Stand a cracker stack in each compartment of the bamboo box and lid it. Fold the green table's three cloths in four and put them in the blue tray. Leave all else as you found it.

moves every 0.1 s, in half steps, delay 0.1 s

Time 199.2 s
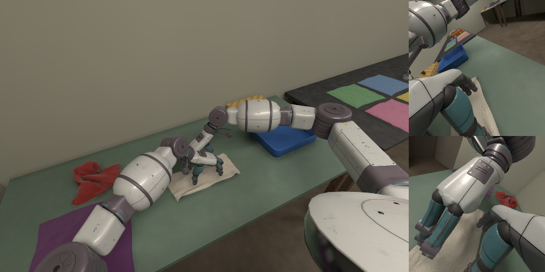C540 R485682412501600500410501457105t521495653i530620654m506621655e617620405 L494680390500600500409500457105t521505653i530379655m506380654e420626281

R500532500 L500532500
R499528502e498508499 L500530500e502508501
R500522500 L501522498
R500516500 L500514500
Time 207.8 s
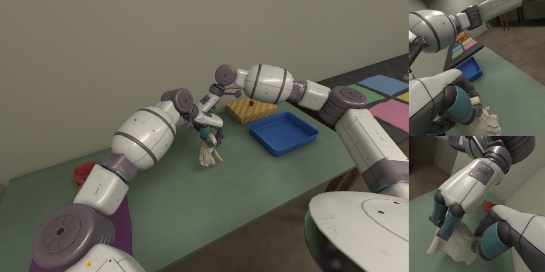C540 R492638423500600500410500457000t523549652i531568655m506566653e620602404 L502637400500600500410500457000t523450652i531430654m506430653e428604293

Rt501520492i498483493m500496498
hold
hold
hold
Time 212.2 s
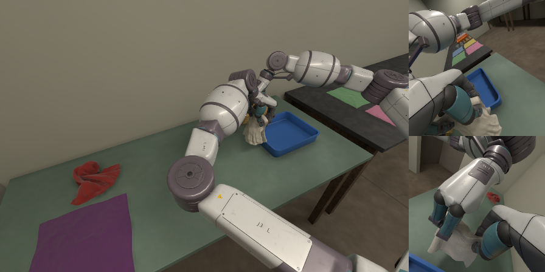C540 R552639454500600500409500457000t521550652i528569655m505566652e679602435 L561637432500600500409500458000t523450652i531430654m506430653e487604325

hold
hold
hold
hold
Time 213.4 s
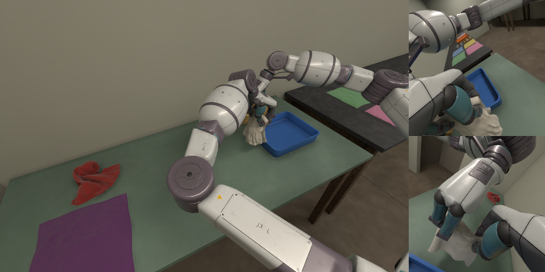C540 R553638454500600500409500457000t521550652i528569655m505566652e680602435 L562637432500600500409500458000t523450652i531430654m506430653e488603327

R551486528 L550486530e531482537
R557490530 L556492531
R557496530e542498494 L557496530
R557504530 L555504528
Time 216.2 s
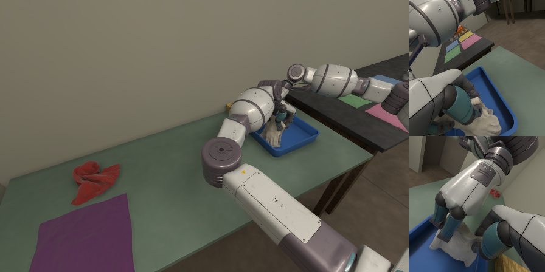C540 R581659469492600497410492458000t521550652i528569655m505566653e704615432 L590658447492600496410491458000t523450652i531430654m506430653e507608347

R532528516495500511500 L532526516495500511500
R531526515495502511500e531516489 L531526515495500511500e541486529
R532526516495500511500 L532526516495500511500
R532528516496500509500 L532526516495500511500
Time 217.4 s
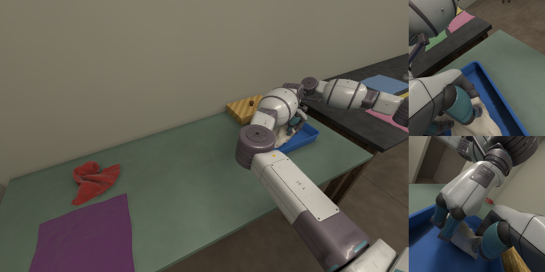C540 R600677478471595486414468460000t521550652i528569655m505566653e719628426 L609676456472595486414468460000t523450652i531430654m506430653e534611364

R515514507498500503500 L516514505500500504500
hold
R500502500
hold
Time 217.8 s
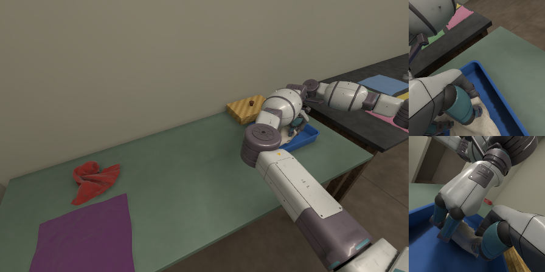C540 R602679479469594485415466460000t521550652i528569655m505566653e720630425 L611678457469594485415466460000t523450652i531430654m506430653e539612367

L500500500
L502500501
R506502502 L505502503
R511504505e503496499 L511506505
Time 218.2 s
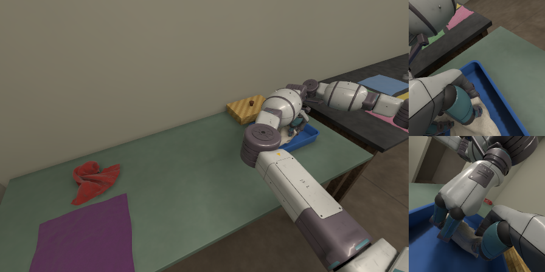C540 R602679479469594485415466460000t521550652i528569655m505566653e720630425 L611678457469594486415466460000t523450652i531430654m506430653e539612367

R516508508e507492497 L516508508
R518512509e508498495 L518512509
R518516509 L516516508
R515516507 L515516507
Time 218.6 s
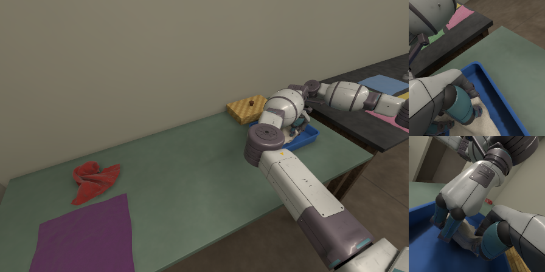C540 R605681481469594485415466460000t521550652i528569655m505566653e721630425 L615680459469594485415466460000t523450652i531430654m506430653e542613368

R509514504 L509514504
R506510502 L503510502
R502506501 L502506501
hold
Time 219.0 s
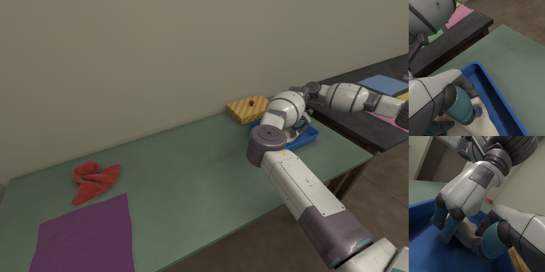C540 R607684481469594485415466460000t521550652i528569655m505566653e721631424 L616683460469594486415466460000t523450652i531430654m506430653e545615369

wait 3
Rt502518493i501484494m501497499 Lt501484494i499512496m500505498
Rt501507497i501494497m501504500 Lt500494497i499504498m500499499
Rt500490500i501509499m500514501 Lt499510501i499492500m500490501
Rt499481501i500516500m500515501 Lt499519502i500485501m500485501
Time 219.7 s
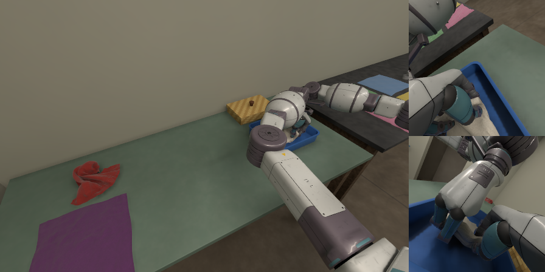C540 R607684482469594485415466460000t522550652i530569654m506568653e721631424 L617683460469594486415466460001t522450651i530429654m506428653e545615369

Rt500479502i500518501m500516502 Lt499520502i500484501m500487501
Rt500488501i500510501m500509501 Lt500512501i500492501
Rt500496500i500503500 Lt500504500m500498500
Rm500501500
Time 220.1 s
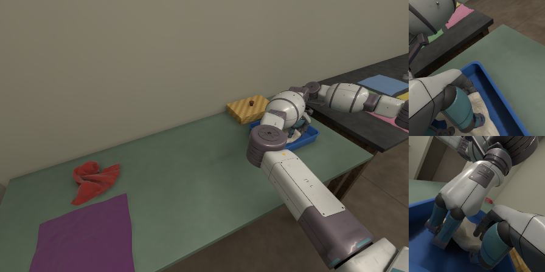C540 R607684482469594485415466460036t522530653i530586655m506586654e721631424 L616683460469594486415466460035t521470653i530414655m506414654e545615369

hold
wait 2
R508496503 L508496503
R515490507501500498500 L516490508501500498500
R521482511502500497500 L524480511502500497500
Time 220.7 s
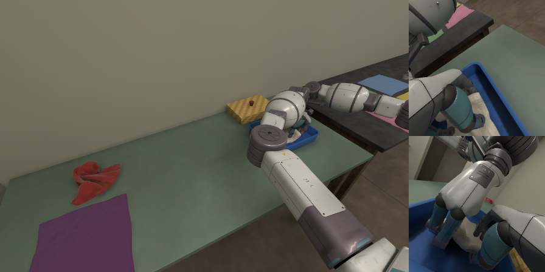C540 R608683482469594485415466460036t521530653i530586655m506586654e721631424 L617682460469594486415466460035t521470653i530414655m506414654e545615369

R524476511503500495500 L524472511502500494500
R519468507504500493500 L516462508503500492500e503484499
R509462504503500492500 L507456504505500492500e487478494
R502458501503500492500 L500454500505500492500
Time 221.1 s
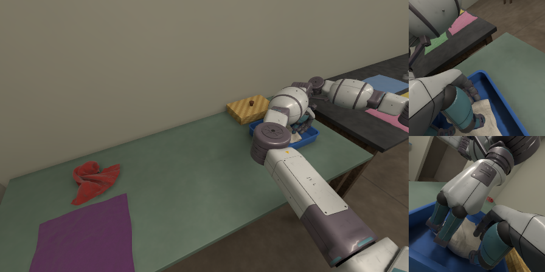C540 R613678484473595488414470459036t521530653i530586655m506586654e723628424 L622676462473596487414470459035t521470653i530414655m506414654e548614370

R497460501504500491500 L494458494504500491500
R494458501504500491500 L489460491504500491500
R491460499504500491500 L483460486504500491500
R486460496505500492500e491474506 L478462483504500491500
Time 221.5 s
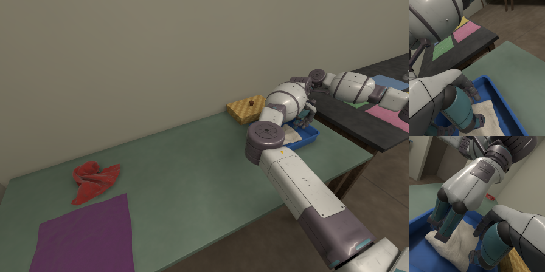C540 R612669484479597490412477459036t521530653i530586655m506586654e722625424 L621667461479597491412477458035t521470653i530414655m506414654e542611368

R482462495505500492500 L476464482504500491500
R481460497504500491500 L476466482503500492500e458490480
R482462495503500492500 L476466482503500492500e457486477
R483462496503500492500 L474466481503500492500
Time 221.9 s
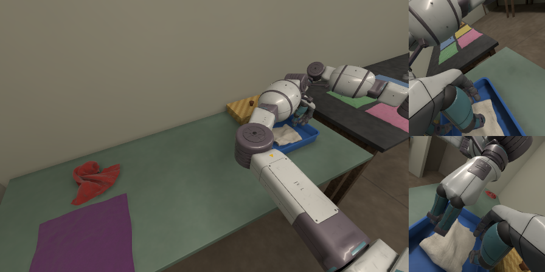C540 R609661484486599493411484458036t521530653i530586655m506586654e720620426 L616659457485599494411484458035t521470653i530414655m506414654e533609364

R483464496503500492500 L477466480503500492500
R481464497505500492500 L478468483503500492500
R483468496504500493500 L478470486503500492500
R487474499503500495500 L483478486502500494500
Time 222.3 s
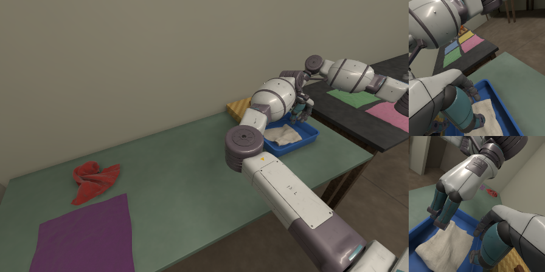C540 R606653483491600496410490458036t521530653i530586655m506586654e716616428 L611652454491600496410490458035t521470653i530414655m506414654e524608359

R491482499500500496500 L489484491
L495492497
L498498499500500500500
hold
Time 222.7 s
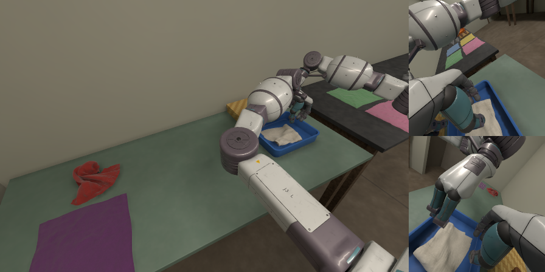C540 R604650483494600497410493458036t521530653i530586655m506586654e713614429 L609649452493600497410493458035t521470653i530414655m506414654e520608357

hold
hold
B500502500
B501506500
B501511500
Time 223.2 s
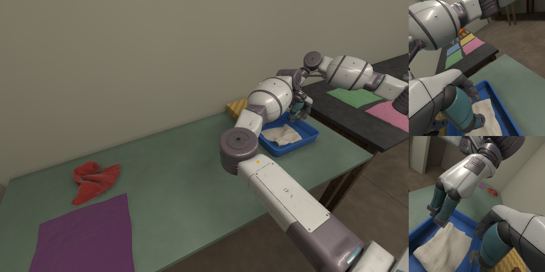C540 R604650483493600497410493458036t521530653i530586655m506586654e713614428 L609649452493600497410493458035t521470653i530414655m506414654e520608356

B502516500
B502520500
B503524500
B503527500
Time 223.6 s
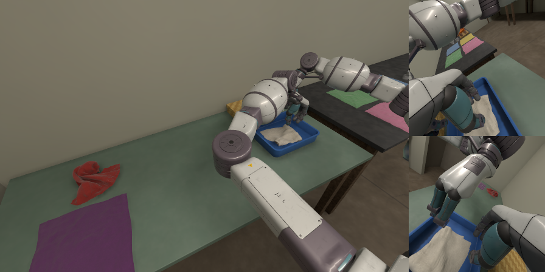C540 R598650479493600497410493458036t521530653i530586655m506586654e708614425 L603649448493600497410493458035t521470653i530414655m506414654e515608354

B504530499
B504533499
B504535500
B504537500
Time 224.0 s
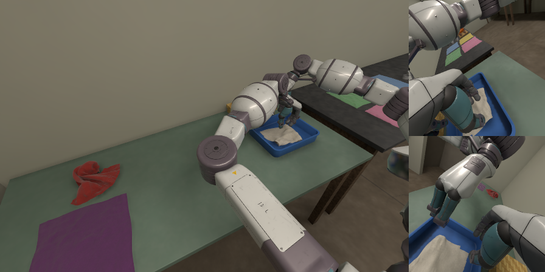C540 R586650473493600497410493458036t521530653i530586655m506586654e697614419 L591649442493600497410493458035t521470653i530414655m506414654e504608348

B505538500
B505539500
B505539500
R500500500 B504539500
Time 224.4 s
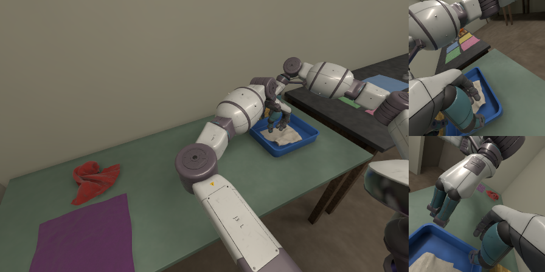C540 R572650465494600497410493458036t521530653i530586655m506586654e683614412 L577649434493600497410493458035t521470653i530414655m506414654e490608340

B504538500
B504536500
B504534499
B504531499
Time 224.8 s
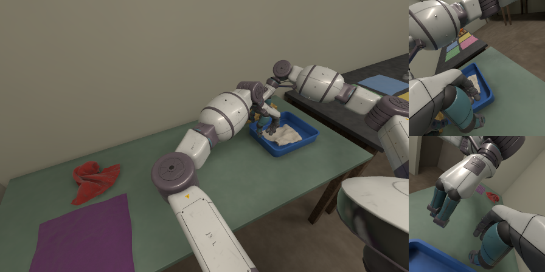C540 R558650457494600497410493458036t521530653i530586655m506586654e669614404 L563649427493600497410493458035t521470653i530414655m506414654e475608332

B504528500
L502500501 B503525500
B502522500
B502517500
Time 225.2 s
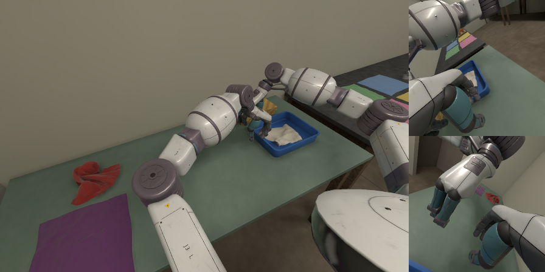C540 R548650452494600497409493458036t521530653i530586655m506586654e658614398 L553649421493600497410493458035t521470653i530414655m506414654e465608327

B502513500
B501508500
B500504500
hold
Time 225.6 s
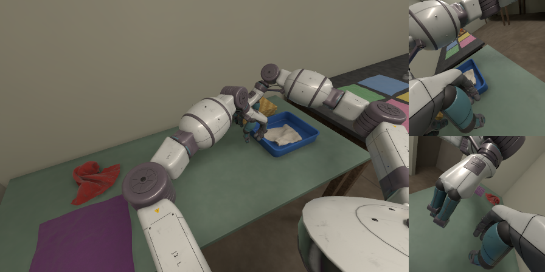C540 R543650450494600497409493458036t521530653i530586655m506586654e653614395 L548649419493600497410493458035t521470653i530414655m506414654e459608324

hold
hold
hold
hold
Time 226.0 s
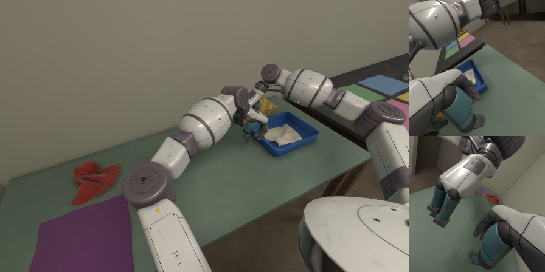C540 R544650450494600497409493458036t521530653i530586655m506586654e653614395 L549649419493600497410493458035t521470653i530414655m506414654e459608324

R487498487500506500500t500497500i500503500m500503500 L479500489500496500500t500502500i500497500m500498500
R471498474501512498500t500493500i500507500m500507500 L457498475500490500500t500506500i500494500m500494500
R455496459499520497500t500490500i500510500m500510500 L429498459501484498500t500509500i500491500m500491500e426494445
R443494449499524497500t500489500i500511500m500511500 L411498450501480498500t500511500i500490500m500490500
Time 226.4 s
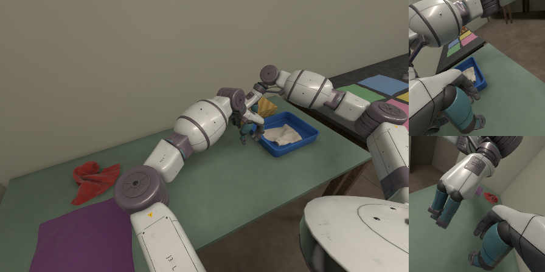C540 R540650447494600497407494464045t521525653i530591655m506591654e653614395 L543649416493600497412493454043t521473653i530410655m506410654e455608321

R439494444501528498500t500489500i500511500m500510500 L401496446501478498500t500511500i500489500m500490500
R437496443501528498500t500489500i500510500m500510500e503486499 L404498446501478498500t500511500i500489500m500489500e418498421
R439496444501528498500t500489500i500510500m500511500e497482501 L406498447501478498500t500511500i500489500m500489500e421494416
R439496444501526498500t500489500i500511500m500511500e491482503 L406498447501478498500t500512500i500490500m500489500e427492413
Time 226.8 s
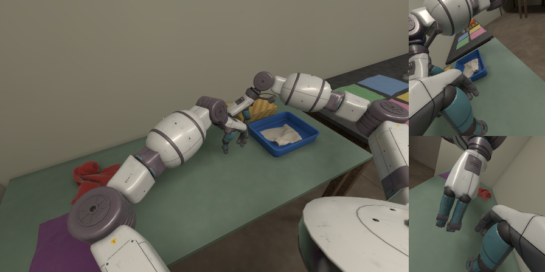C540 R527649435496600498402496483073t521511653i530605655m506605655e654612395 L523649405495600498420495440071t521487653i530396655m506396654e437607305

R439496444500526500500t500489500i500511500m500511500e485484505 L403496447501476498500t500512500i500490500m500489500e433494412
R439494444500528500500t500489500i500511500m500511500e480480506 L403496447501476498500t500511500i500489500m500489500e439496411
R437498443499528497500t500491500i500508500m500509500e473480509 L404500446499478497500t500510500i500490500m500491500e445504412
R435496442501526498500m500505500e465480511 L404498446499478497500m500494500e448502407
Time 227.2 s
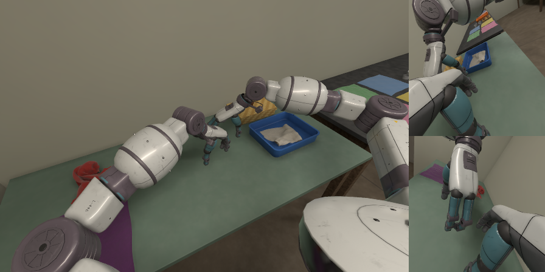C540 R514649423498600499400498503102t521497653i530619655m506619655e651608396 L502648393497600499432497427100t521502653i530382655m506382655e422606287

R437500443501526498500e457478511 L403498447500478500500e454502409
R437500443500524500500e455478511 L405498448500478500500e460500410
R437504443500524500500e447480511 L406500447501478498500e464504408
R436504445500524500500e442482513 L406498447501478498500e468502406
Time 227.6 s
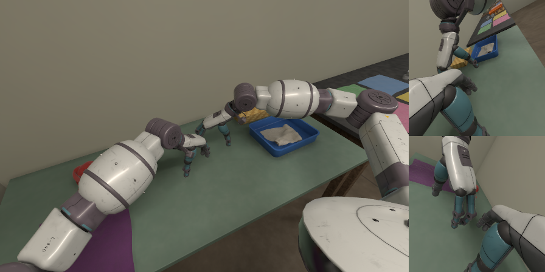C540 R501649411499600500402499522108t521494653i530622655m506622655e642603398 L482648382498600499444498417108t521507653i530377655m506378655e412606267

R434504443500522500500e436480511 L404498446500478500500e472504406
R434508443500522500500e431482511 L404502446500478500500e477504407
R436508445500522500500e428484508 L403502447500480500500e482502410
R436510445500520500500e422484510 L406504447500480500500e485508412
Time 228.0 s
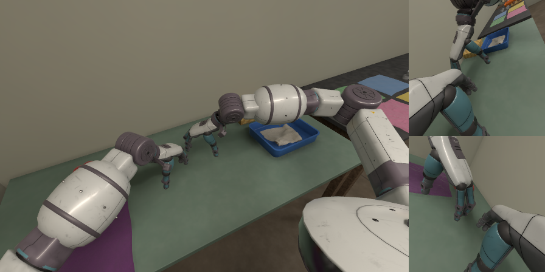C540 R487650399500600500407500538108t521494653i530622655m506622655e629599400 L462648371499600500459500409108t521507653i530377655m506378655e406607247

R436510445500518500500e420486506 L406504447500478500500e490506415
R436512445500518500500e419486500 L406508447500478500500e493506415
R436512445500520500500 L405508448500480500500e496510421
R436512445500520500500 L406514447500482500500e499512421
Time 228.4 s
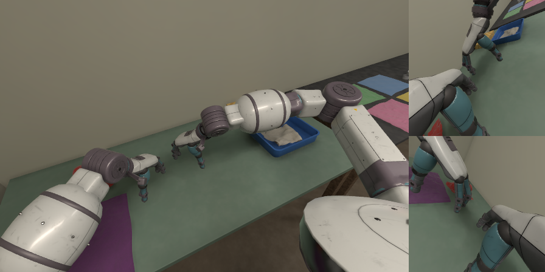C540 R474652388500600499414500551108t521494653i530622655m506622655e612596401 L442649360500600500473500404108t521507653i530378655m506378655e403609228

R435510446502518501500 L405512448500480500500e502508427
R436510445502518501500 L406512447500480500500e504508431
R439516444500520500500 L406516447499480502500e505512437
R436510445500520500500 L405514448499482502500e507508438
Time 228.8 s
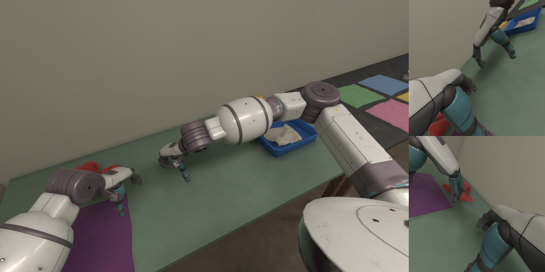C540 R460655376500600500422500563108t521494653i530622655m506622655e593594400 L422652349501600500487500401108t521507653i530378655m506378655e403611212

R436512445500518500500 L406514447500482500500e509504442
R436512445500518500500 L406514447500480500500
R435510446502518501500 L406514447499480502500
R436514445503520499500 L406518447499480502500
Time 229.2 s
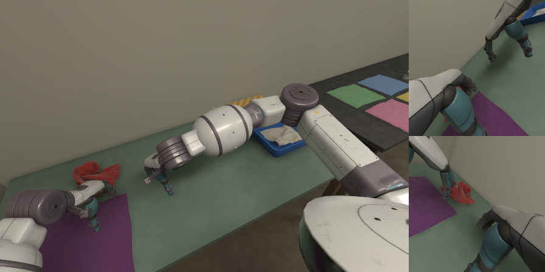C540 R447657364500600499432501573108t521494653i530622655m506622655e573593395 L402655338501600500501500400108t521507653i530378655m506378655e405613200

R436512445500520500500e404498457 L405514448500482500500
R436512445500518500500e409496456 L405514448500482500500e509502463
R437512446500518500500e413502451 L406514447499480502500e509500468
R437512446502518501500e413506447 L408512448501480503500e509498468
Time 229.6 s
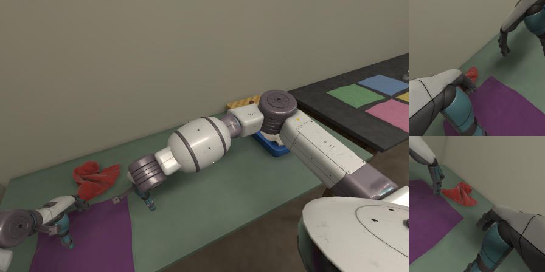C540 R433660353501600500443501582108t521494653i530622655m506622655e553594387 L381658327501600500515500401108t521507653i530378655m506378655e407615191

R437520446502518501500e416512446 L408518448501480503500
R436526447500518500500 L408520448499482502500e508506477
R439532451500516500500e424550449 L408528448500482500500e507502481
R441532455502514501500e432582454 L410532452502482501500e505498489
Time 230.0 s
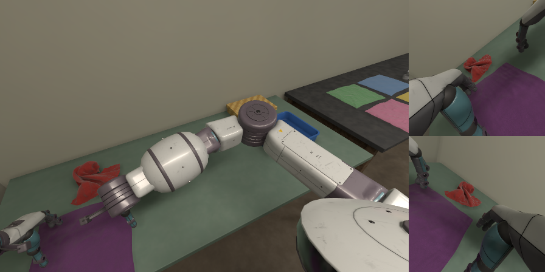C540 R419664342501600500454501589108t521494653i530622655m506622655e535596375 L361662316501600500528500404108t521507653i530378655m506378655e409616185

R453556463500510500500e444600462 L424554456499486502500
R458556473500506500500 L436558466499490502500
R469550482500504500500 L456554476499492502500
R480532487 L472538484
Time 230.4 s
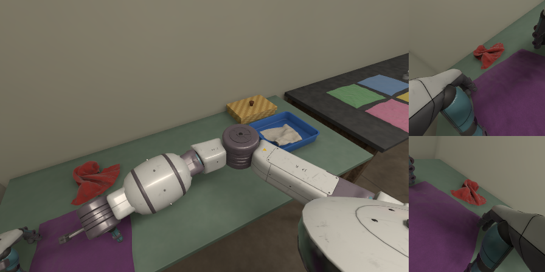C540 R410674334501600499460501592108t521494653i530622655m506622655e523612366 L346673307501600500537500407108t521507653i530378655m506378655e409617183

R491514492 L487520491
hold
hold
hold
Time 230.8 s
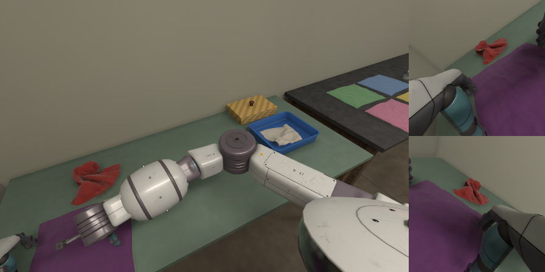C540 R408677333501600499461501592108t521494653i530622655m506622655e520614363 L343676306500600500539500408108t521507653i530378655m506378655e409618183

hold
hold
R500508500 L502506501
R500514500 L502514501
R500524500 L503524499
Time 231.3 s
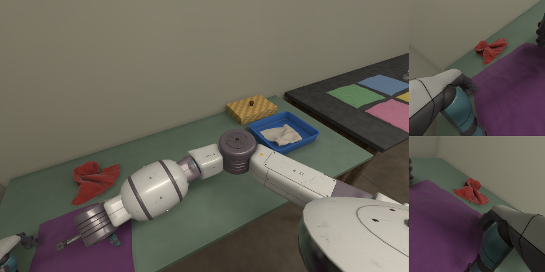C540 R408678333501600499461501592108t521494653i530622655m506622655e520615363 L343677306500600500539500408108t521507653i530378655m506378655e409618183

R500528500e502530501 L503528499
R500532500e502546501 L503530499
R502532501e503542499 L503530502
R500530500e503526499 L503530502
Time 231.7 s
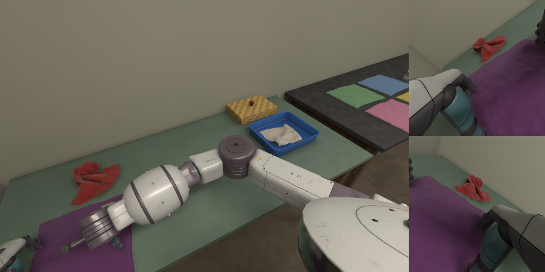C540 R408684333501600499461501592108t521494653i530622655m506622655e520621363 L344683306500600500539500408108t521507653i530378655m506378655e409619183

R500526500 L502526501
R500522500 L503522499
R500514500 L500512500
L502506501
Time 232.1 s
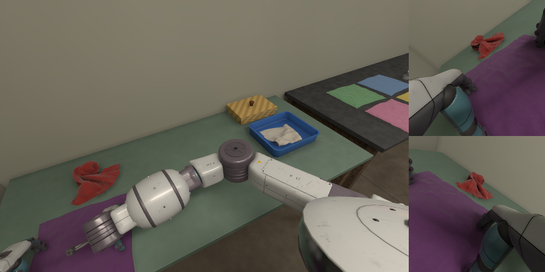C540 R408689333501600500461501592108t521494653i530622655m506622655e520625363 L345688306500600500539500408108t521507653i530378655m506378655e409620183

hold
L500504500
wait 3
R500506500 Lm501500500
L498506499
hold
Lm500501500
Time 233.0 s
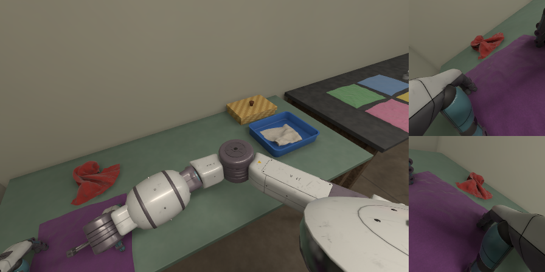C540 R408689333500600500461500592108t521494653i530622655m506623654e520626363 L345688306499600501539501408109t521507653i530378655m506377654e410620183

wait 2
Rt500504500i500497500m500496500 Lt500497500i500502500m500504501
R499506502t500508500i500494500m500493500 Lt500493500i500505500m500508501
Rt500510500i500491500m500489500 Lt500490500i500508499m500511500
Rt500506500i500490500m500487501 L500506500t500489500i500509499m500512500
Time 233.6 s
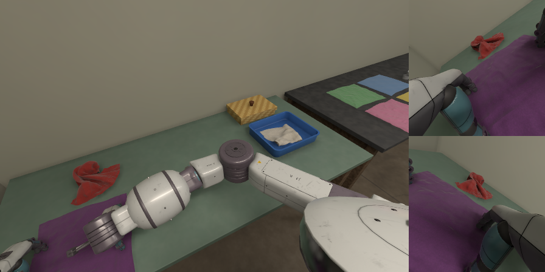C540 R408689333500600500461500592099t521499653i530617655m506620654e520626363 L345688306499600501539501408099t521501653i530382655m506381654e410620183

Rt500505500i500496500m500494501 Lt500496500i500503500m500505500
Rt500505500i500496500m500495500 Lt500496500i500504500m500505500
Rt500505500m500498500 Lt500496500i500505500m500502500
Rt501515500i500490500m500494500 Lt501485500i500511500m500505500
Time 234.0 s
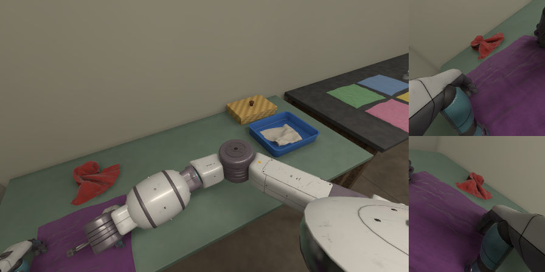C540 R408689333500600500461500592085t521506653i530610655m506613654e520626363 L345688306500600501539501408085t521495653i530389655m506389654e410621183

Rt501525499i499484500m500490500 Lt501475499i500516500m500509500
Rt501520499 Lt501480499m500509500
Rt500511499i500490499m500492500 Lt500489499i500509499m500508500
Ri500492499m500492500 Li500507499m500508500
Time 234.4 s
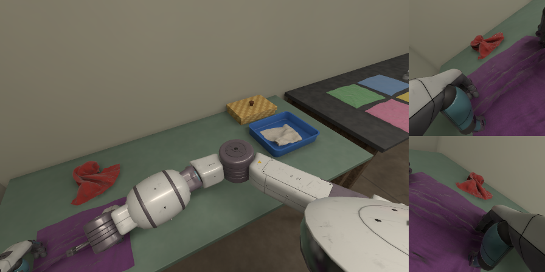C540 R408689333500600500461500592052t522528652i529598655m506603654e520626363 L345688306500600500539500408051t522473653i530404655m506398654e409620183

Rt500499500m500493500 Lt500501500i500505500m500507500
Rm500495500 Lm500505500
Rt500498501m500496500 Lm500503500
Rt499498501 Li500501500m500502500
